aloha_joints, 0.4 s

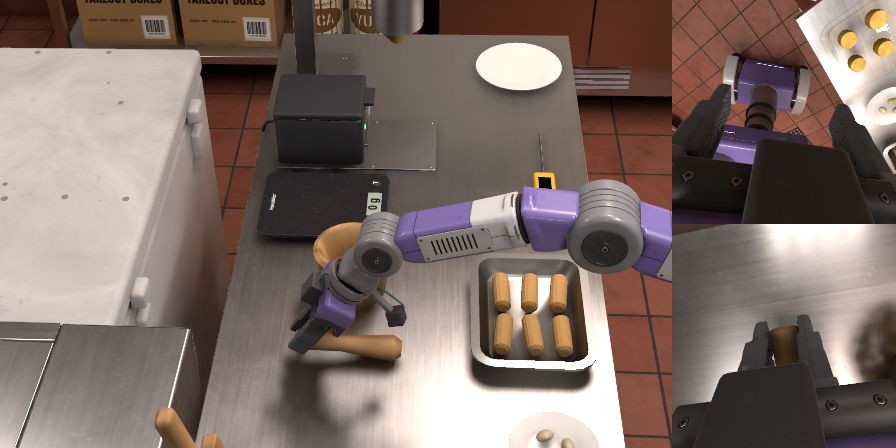R joints 44 51 -12 43 1 38 -8, 494 -728 941, 39 -39 -84, -70 -72 0, 26. L joints -36 40 -1 59 -16 93 36, 464 -43 1182, 0 0 -100, 0 -100 0, 94. Torso joints 217. Camera 1160 211 2163, -47 -59 -66, -76 65 -4
[-0.626, 0.695, -0.014, 1.022, -0.275, 1.630, 0.626, 1.00, 0.773, 0.889, -0.206, 0.758, 0.015, 0.656, -0.145, 0.28, 0.217]

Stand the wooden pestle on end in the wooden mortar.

[-0.626, 0.694, -0.014, 1.023, -0.275, 1.629, 0.626, 1.00, 0.714, 0.673, -0.231, 0.958, -0.010, 0.682, -0.130, 0.26, 0.217]
